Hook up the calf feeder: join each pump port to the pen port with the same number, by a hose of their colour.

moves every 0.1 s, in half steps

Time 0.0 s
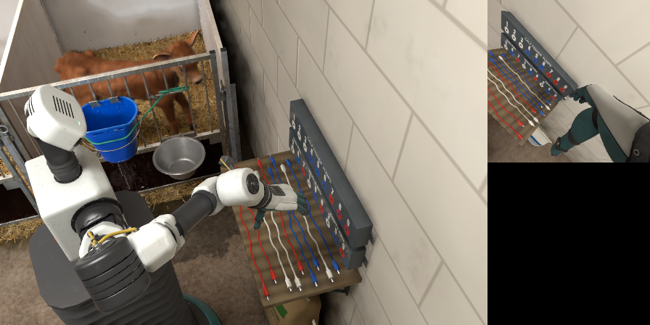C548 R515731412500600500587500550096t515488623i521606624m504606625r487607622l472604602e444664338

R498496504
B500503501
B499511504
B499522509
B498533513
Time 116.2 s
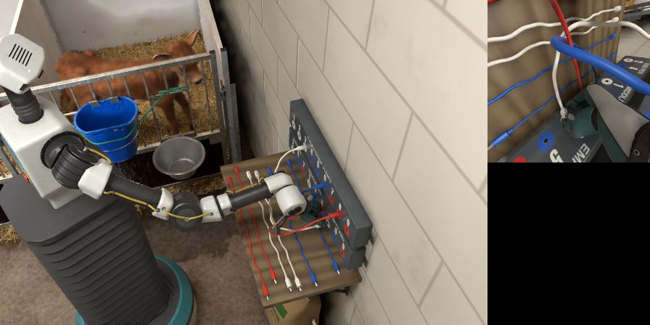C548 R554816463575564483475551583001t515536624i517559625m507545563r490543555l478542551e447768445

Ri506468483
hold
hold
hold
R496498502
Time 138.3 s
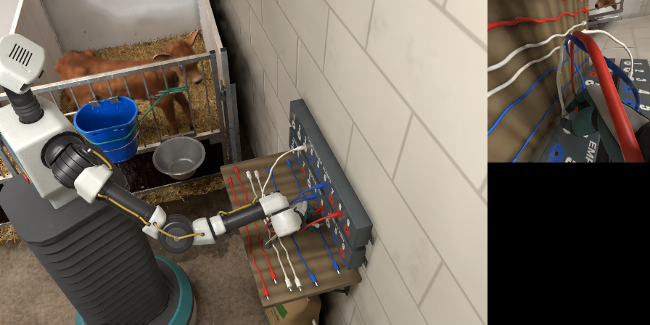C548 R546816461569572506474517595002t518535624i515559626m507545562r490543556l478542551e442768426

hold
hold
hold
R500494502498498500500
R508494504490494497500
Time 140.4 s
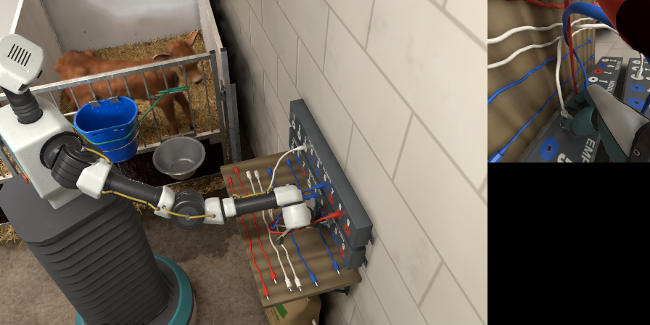C548 R553816463570571503470526592001t520536624i516559626m507545562r490543556l478542551e451761441

R500494502t500498500i500502500
R498494500t499496500i499504500
R488496497500504500500t499496500i500504499
R474496495500506502500
R462496494500506502500t498499500i500501500m500500502r500499502l500499501
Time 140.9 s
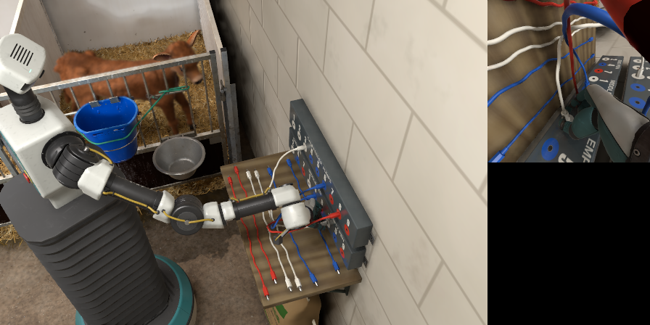C548 R552816463570571501472526592008t520531624i515564626m507545562r490543556l478542551e448764437

R462496494500506502500t497499500m500499507r500498506l501498505
Rt497499500i500499500m500499505r500499504l500499504
R490496499t498500500m500497505r500497504l501498504
Rt498500500m500498504r500499505l501498503
Rt498504500i500494499m499500506r500500505l501499504
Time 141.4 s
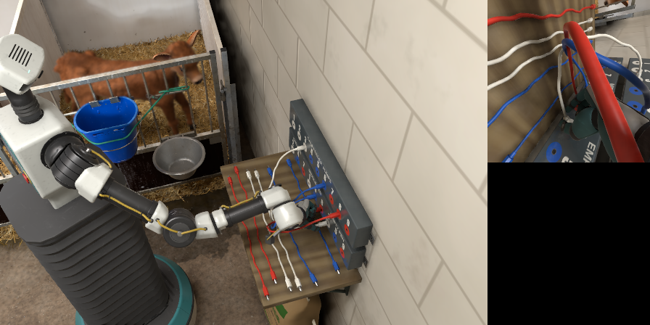C548 R548816462570572500474526593008t516530624i515564626m507542569r490540562l479539556e444768431

Rt499504500i500494500
Rt500504500
Rt500503499i500497499
Rt501511497i502489496m500501498r500500498l500501499
R498496502t501517494i503482493m500500497r500500497l500500497
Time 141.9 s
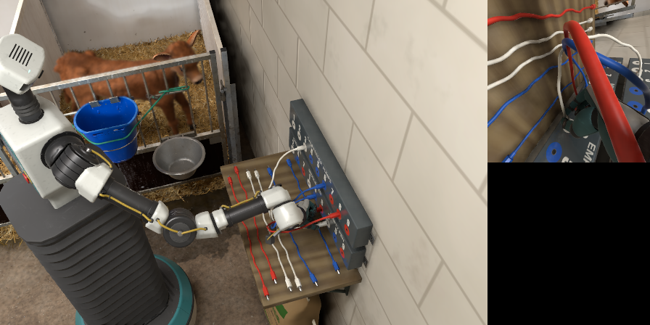C548 R548816462570572500474526593000t515537623i516557625m506543574r490541565l479539559e444768431

R502496502t502521491i504478490m500500497
R504494502m500500497r500500497l501500497
R508494502t502520492m500500497r500500497
R512494503m500500497l501501498
R516492503m500500497r500500497l500501498
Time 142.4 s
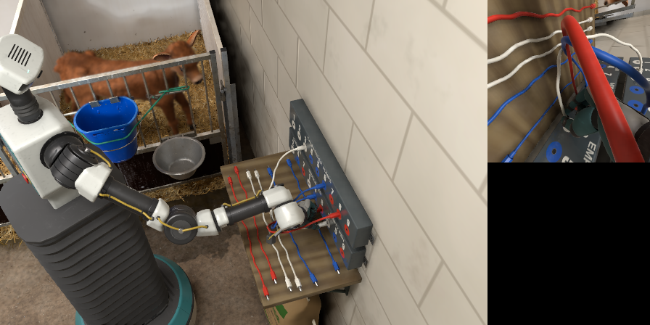C548 R548816462569572499474526593000t516538623i518556625m506544569r491540561l479539555e445767433

R520492505t501520492m500500497l500500498
R524492507m501500497r499501497l500500498
R526492509m501500497l500501498
R527492511
R526496509m500501498r500501499
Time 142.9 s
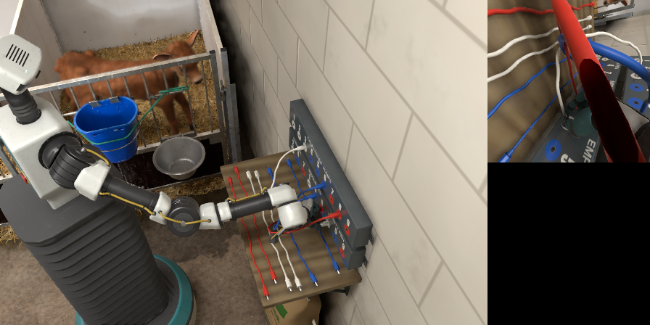C548 R550816462568573500473525593000t517539623i518556625m507544564r490541557l479541551e448764438

R526492509l500501499
Rr500501499
Rr500501499
hold
hold
R518494505t500517493i502480491m500500501r500500501l500500501
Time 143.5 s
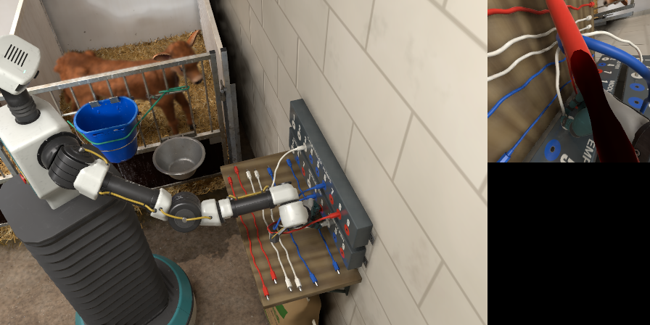C548 R551816462568573499473526593000t518539623i518557625m507545563r490543556l478542551e450762440

R512494505t499507497i500491496m500499505r500500503
R506494502t498495501i499504500m500498507r500498508l501498505
R500492502t498490502i499508501m499501507r500499506l501497507
R486476503t497489502i498509502m499500506r500499503
R474460501t498488501i498512501m500500504r500500502l500500504
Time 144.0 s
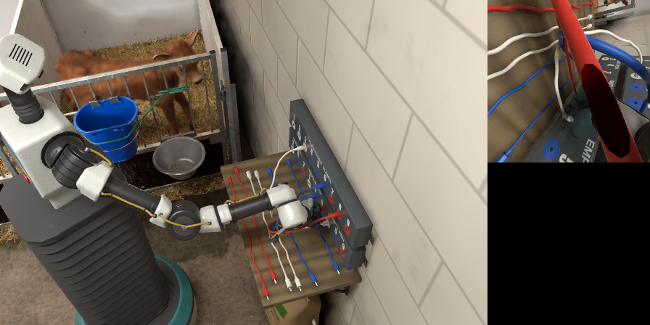C548 R551815463569572500474526593008t515530624i515563625m506544572r490541563l479539557e446766434

R469458486t499483500i499517500m500500502r500500502l500500502
R474462469500504502500t500482500i500518500m500500501r500500502
R477454451502510506500
R477440445503518510500r500499501
R476424453507526516500
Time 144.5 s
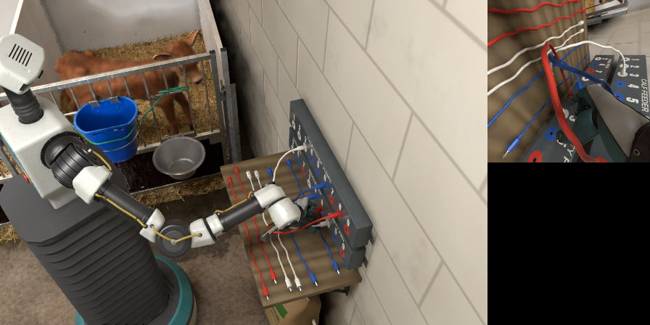C548 R544804454567574496479524595039t515510625i515584626m506544574r490541565l479539559e442764418

R476418471509532518500
R475416485509534519500
R472420493509534519500
R472420497507536518500
R470424502507538516500
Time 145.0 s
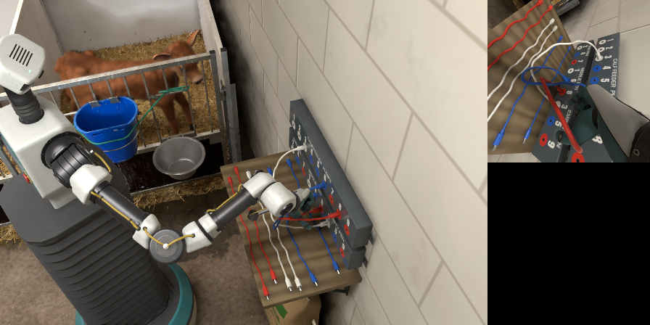C548 R538785449551585484504516599039t515510625i515584626m506544574r490540566l479539559e441754407

R463426512507538514500t500499499
R457438524507538514500
R452450540509538515500
R447464553509538515500t500499500
R447478559511536513500
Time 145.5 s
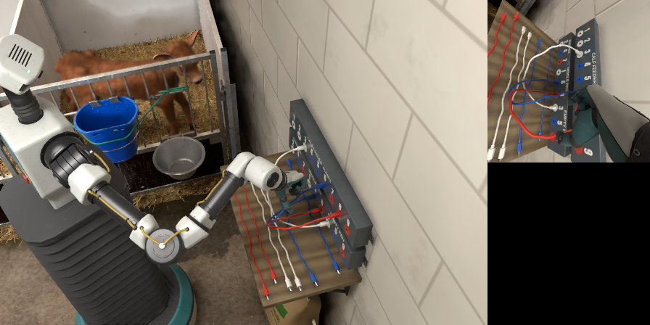C548 R527772455533591476534512593040t515509624i515584626m506544574r490540566l479539559e441750404

R447490563513536511500
R447498565514538509500
R447504565516538507500
R446506567518538505500
R446510565518536505500
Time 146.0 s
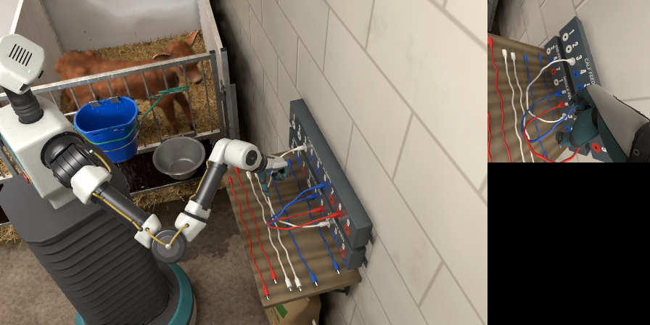C548 R514772471520596480562504579040t515509624i515584626m506544574r490540566l479539559e440763413

R449512565518536505500
R450514565520534503500
R449514565522534503500
R449516563522532503500
R449516563522532503500
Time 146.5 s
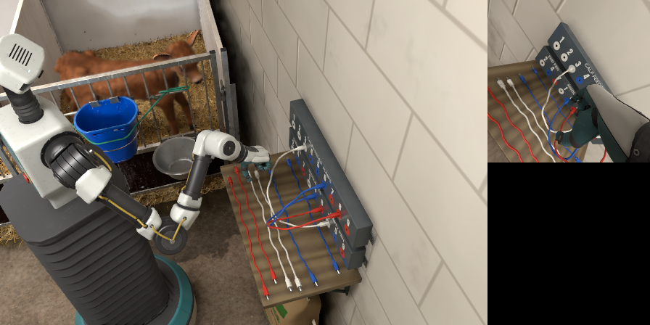C548 R501776488512599493582494556040t515509624i515584626m506544574r490540566l479539559e433782434

R451520561524532503500
R449522561524532505500
R449526559526530505500
R451528560526528505500
R453536558528528507500
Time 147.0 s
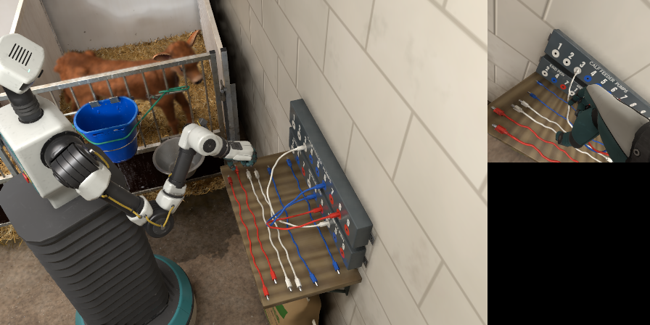C548 R489783504509599513595488530040t515509624i515584626m506544574r490540566l479539559e416795459

R455544556527526511500
R459552552527526513500
R470564546527524517500
R482572541527522519500
R502576536527522519500
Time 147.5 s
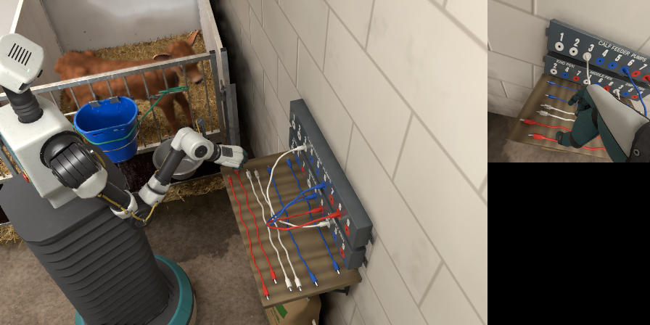C548 R480797517501594535600496507040t515509624i515584626m506544574r490540566l479539559e398800468

R520574533527526515500
R536564532526530509500
R546552530524532501500
R553538529522532495500
R555532525522532491500
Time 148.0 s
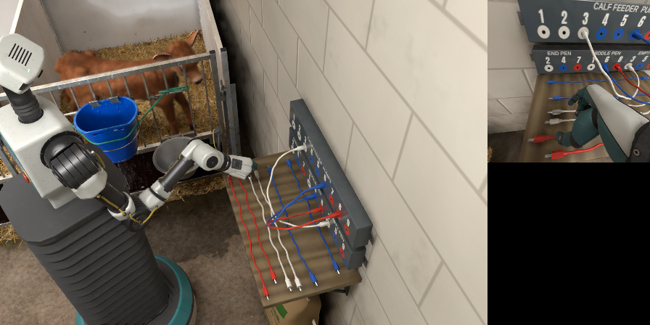C548 R490813526506584554598504482040t515509624i515584626m506544574r490540566l479539559e397800467

R561528523523532487500
R569528526521530485500
R583528528517524487500
R593528531513518491500
R587524527508510494500
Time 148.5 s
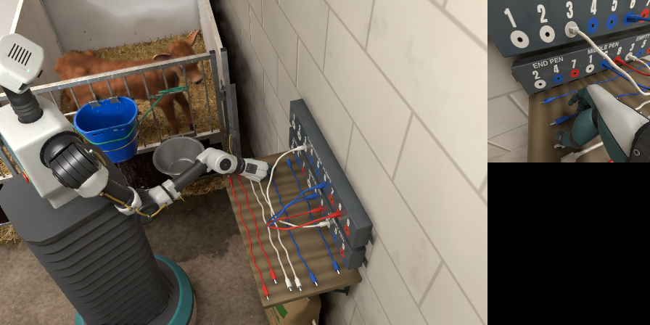C548 R507820532526574562592500462040t515509624i515584626m506544574r490540566l479539559e405797472

R571518522
R549510513
R530502506
R512498501
hold
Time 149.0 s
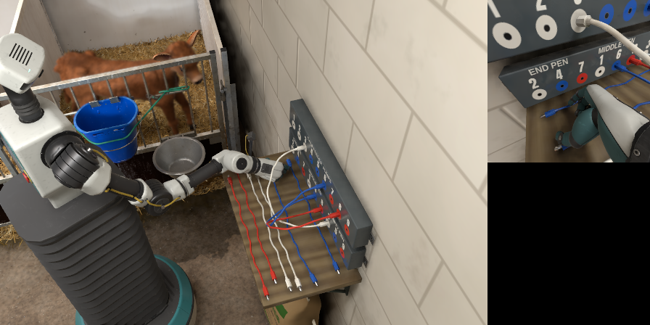C548 R522824536528572564591500459040t515509624i515584626m506544574r490540566l479539559e415791476

hold
R518514507498502500500
R537532512
R543534512
R534522510
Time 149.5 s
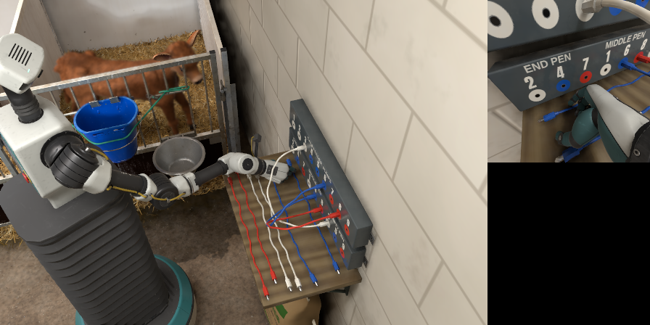C548 R528830538529572563591500458040t515509624i515584626m506544574r490540566l479539559e421786480

R520514507
R508510502t500504501i500497500
R494506496t500509500i500493499m500500499
R484498491t500504500i500497500m500500501
R477496487t500503500i500495500m500500501
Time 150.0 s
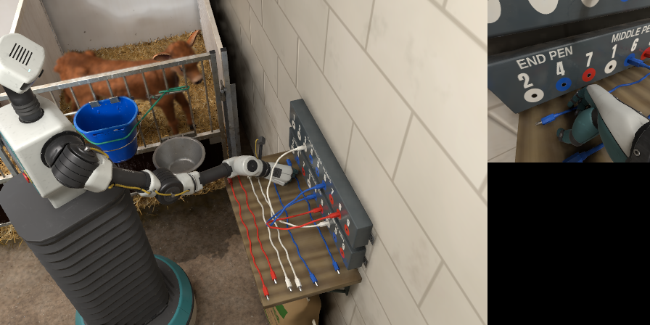C548 R530833538529572563591500458032t515514624i515579625m506544574r490540566l479539559e423784481

R473496485t500508500i500495500
R471496484i500495500
R471496484t500508500i500495500
R473496487t500503500i500495500
R478494491t500503500i500495500
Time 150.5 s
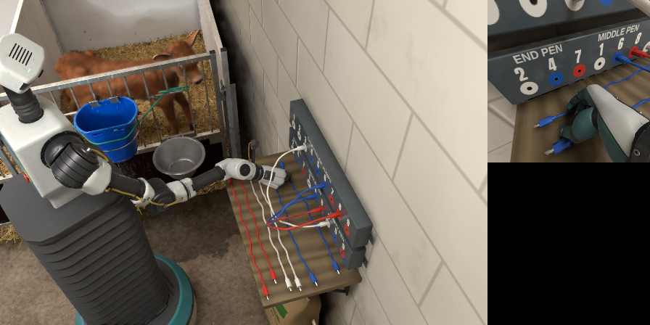C548 R524832534529572563591500458019t515524624i515572625m506544575r490540566l479539559e417790476

R490482495t500503500i500495500
R502468502t500506499i500493499m500500499
R502458506t500504500i500495500
R495448512t501510497i501490497m500500499r500500499l500500499
R487430515t500500501i500499500m500500501r500500501l501500500
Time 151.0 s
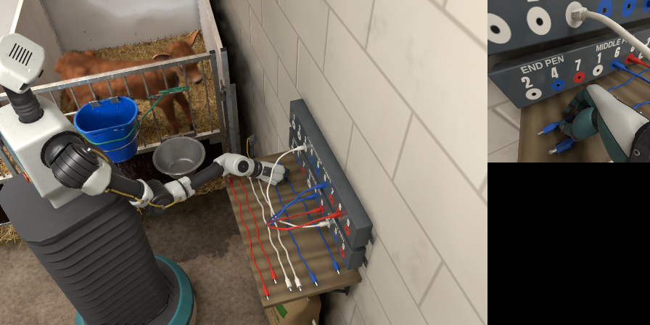C548 R523825534529572563591500458007t516531624i516563625m506543574r490540566l478539559e415791476

R481412519t500509498i501491498m500500499r500500499l500500499
R479398519500496500500t499496501i499504501m500500501r500500501l500500501
R479392521500490502500i499504501
R481386523498482502500m500500501
R483388525496474500500
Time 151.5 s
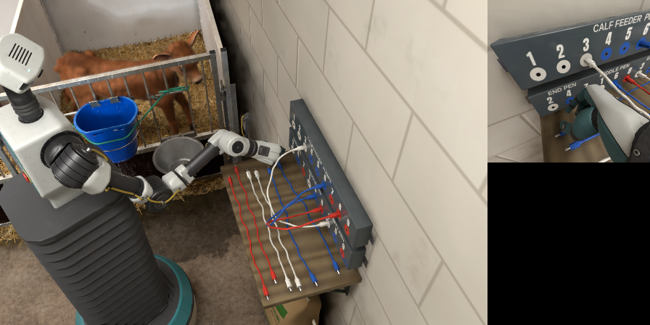C548 R518801539524573564593501464009t515530624i515564625m506543575r490540566l478539560e415789479

R483390527496468498500
R480402529498464496500
R480442529498462498500
R481494527496462500500
R489548519494462502500
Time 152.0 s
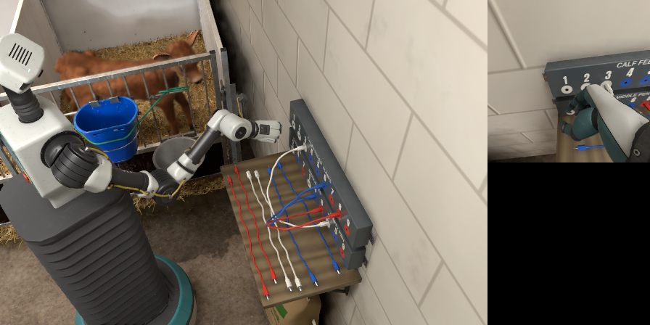C548 R514784546508574567600498490010t515529624i515564625m506543575r490540566l478539560e422785481

R497582510494462504500
R506602498494462504500
R513606487496462500500
R519604473496466498500
R524596463498474500500
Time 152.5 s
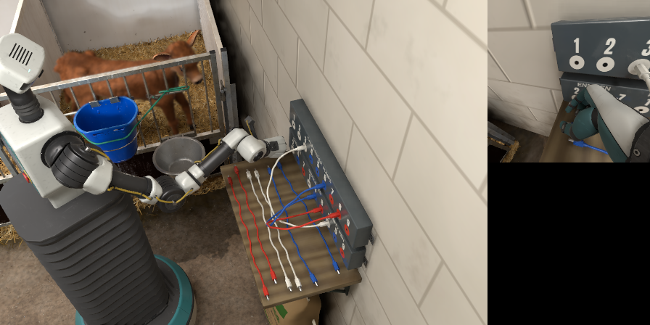C548 R515809545483577561597500526010t515529624i515564625m506543575r490540566l478539560e428784473

R524578461498482500500
R520556465
R513536475500496498500
R507522484
R502506492
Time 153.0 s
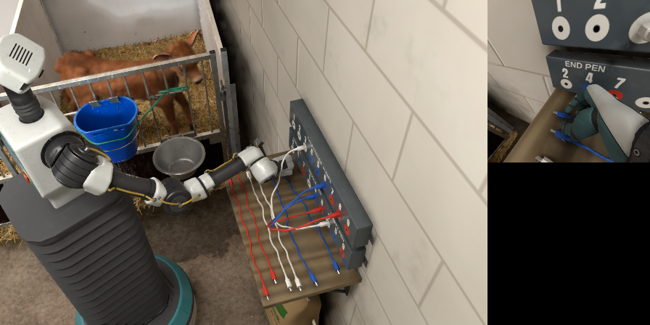C548 R520823538478578559594500535010t515529624i515564625m506543575r490540566l478539560e433781469

hold
R498496500
hold
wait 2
R501502512
R507512524
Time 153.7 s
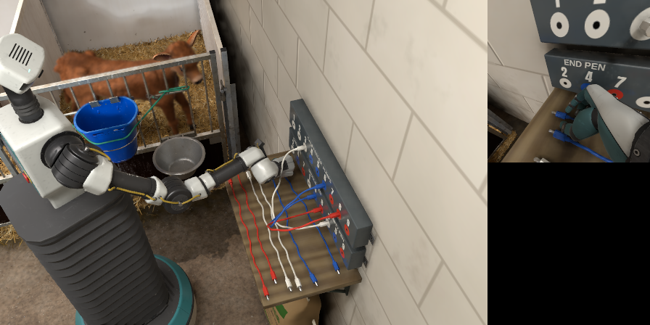C548 R520824539478578559594500534010t515529624i515564625m506543575r490540566l478539560e434780470

R510516531500502500500
R511518529
R505524518
R500530508
R496530500500500500500
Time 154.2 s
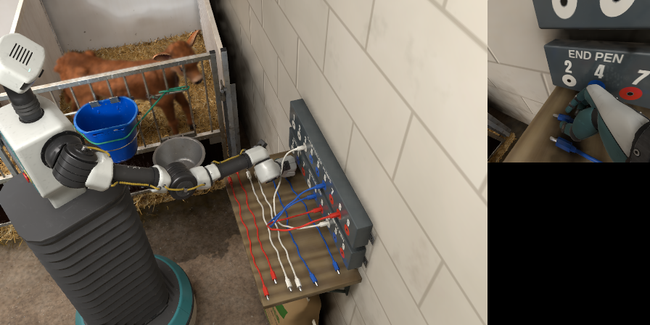C548 R523832544479578559594500534010t515529624i515564625m506543575r490540566l478539560e438772478

R496522500
hold
hold
hold
Rt498505500i500497500
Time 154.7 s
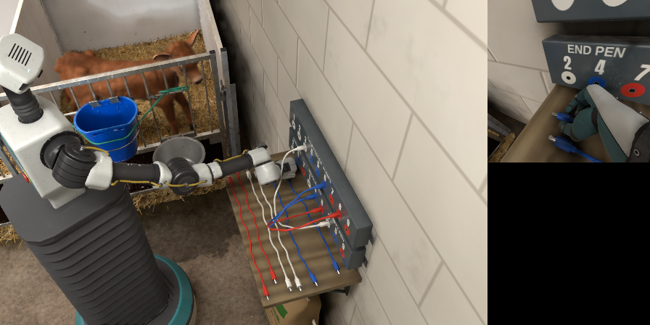C548 R523833544479578560594500533010t516529624i515564625m506543575r490540566l478539560e440768479

Rt499505500i500496500
hold
Rt498505500i500495500
Rt498505500
R492506498t499500500i501495500
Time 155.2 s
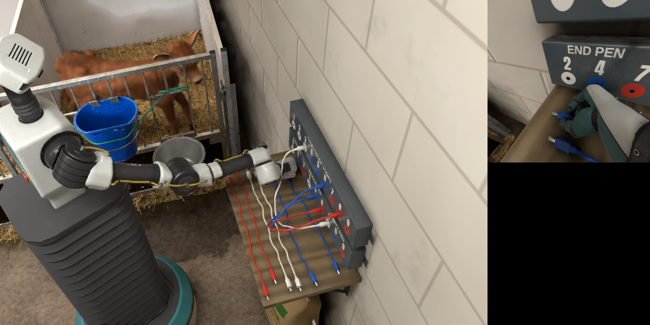C548 R523833544479578560594499533004t517533625i515560626m506543575r490540566l478539560e440768479

Rt500512496i502488496m500500498r500500499l500500499
Rt501524490i504477489m500500497r500500497l501500497
Rt502534484i506469483m500500497
Rm500500497r500500497l501501497
Rm500500497r500500497l501501497
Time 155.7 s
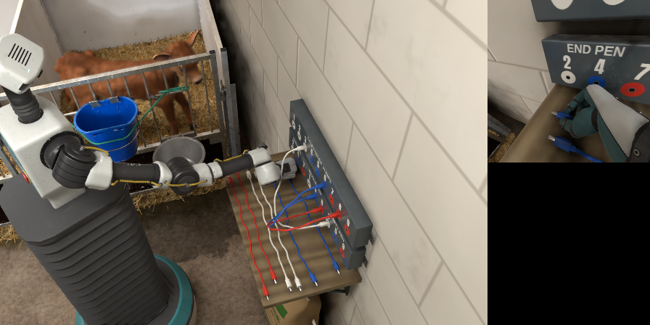C548 R523833544479578560594500533001t517535624i517558625m506544571r490540563l479539556e440768479

Rm500500497r500500497
Rt502532485m500500497r500500497l500500498
hold
R494496500m500500497r500501497l500500498
R492480500500502500500
R486464497500504502500m500500497l500501498
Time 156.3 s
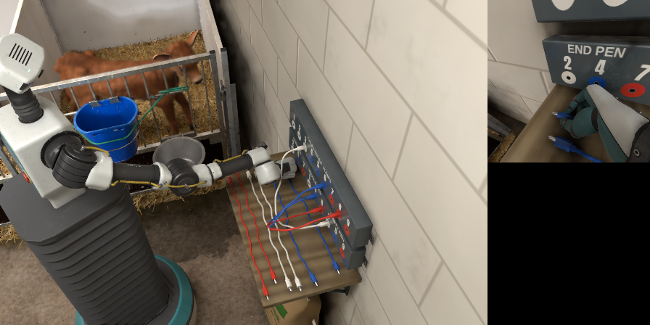C548 R523832544479578559594500533001t517535624i516558625m507544566r491541558l479540553e439771478

R474454495500510502500t502525489i505476489m500500497r499501498
R462452490500512502500t501517494i503484494
R449456487500516502500t501516494m500501498l500501499
R437460483500522502500t501520492i503481492r500502499
R423466482500528504500t502524490i504476489
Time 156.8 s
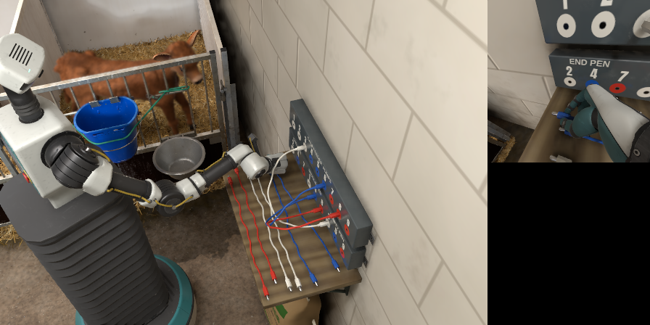C548 R514822541485578561598502521002t517535624i516559625m507545562r490542556l478541551e424787470

R409466477502532506500t502527488i505473487
R399464473502534508500t503530486i506470485
R396462464501534512500t503532485i506469483
R404456459501534518500t503531485
R427446446501534518500
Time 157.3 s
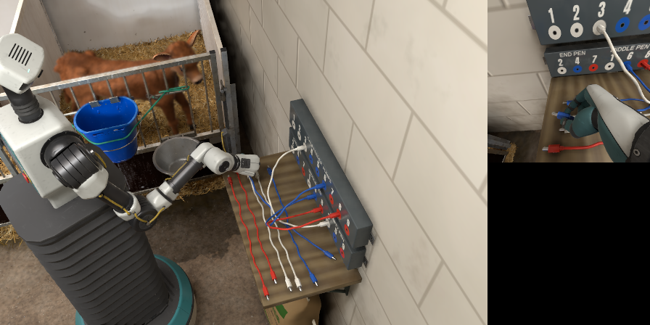C548 R491813533497576564599510492001t516535624i516558625m507545562r490543556l478542551e401800466

R453434435499534516500
R481432433497536510500
R499436438496538504500
R513442445496538500500
R521446451496538498500
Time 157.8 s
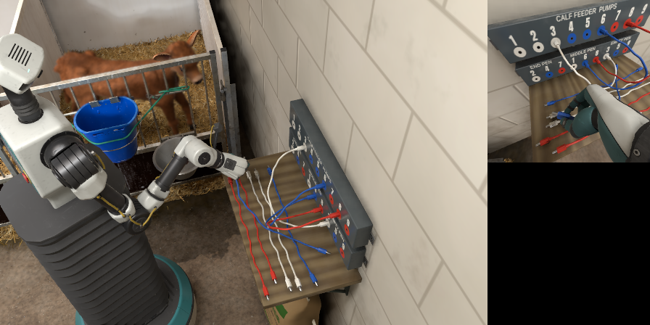C548 R487798517513577562590517461001t517535624i516558625m507545562r490543556l478542551e397801465

R533446450494538498500t504530486i506470485
R539446448494538498500
R547444446496538500500t503525490i505475489
R551444447498540502500t501516494i503483493m500501500
R555442445498540504500t501514495i503485494
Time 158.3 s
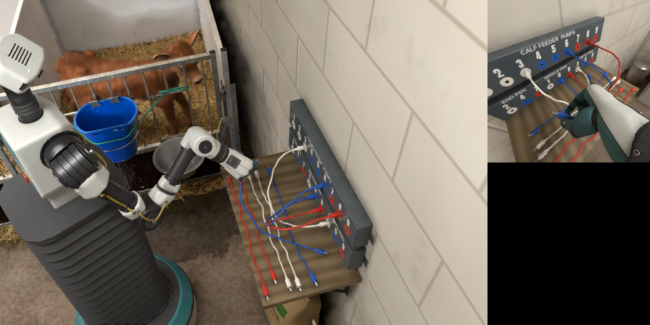C548 R498785503533579552572515433002t517535624i516559625m507545562r490543556l478542551e410796465

R557442443498540506500
R559444443498538506500
R563448445498538506500
R569460454498540504500
R576472462500540502500
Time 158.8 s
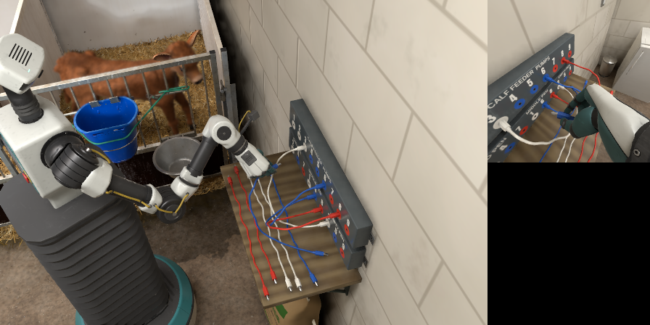C548 R513774490543581540548517414002t517535624i517559625m507546562r490543556l478542551e430785465

R583502482500534502500t502516495i502484494m500499501
R586532503500526504500
R575548518500514504500t502519493i503480492
R561544521500506500500t503523491i504477490
R541530516t503526489i504474488
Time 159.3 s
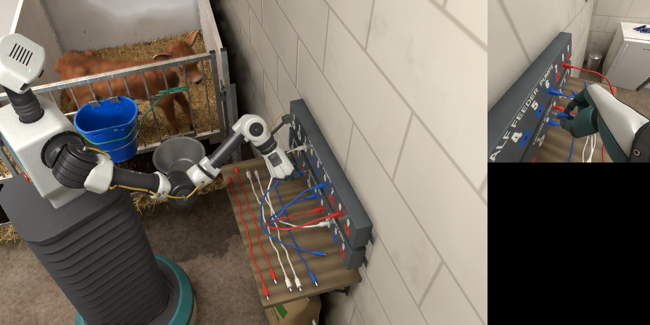C548 R535780488549583529526518405002t517535624i516559625m507545563r490543556l478542551e439774471

R523518511t503529487i505472486
R510506507t503532485i506469484
Rt502526489i505474488m500500499
Rt502518493i503481492m500501499
Rt501514496i502485495
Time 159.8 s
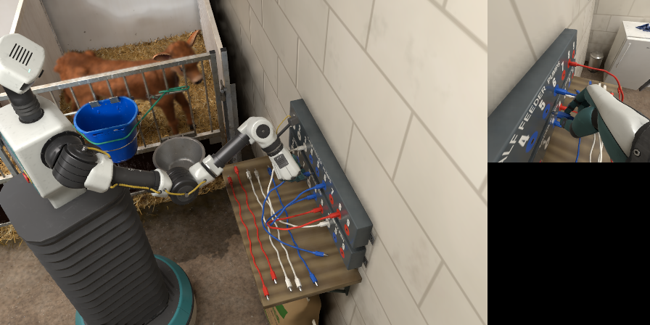C548 R539783489549582529526518405002t517535624i516559625m507545562r490543556l478542551e440772473

Rt501514495
hold
hold
R504498502500500502500
R512498507
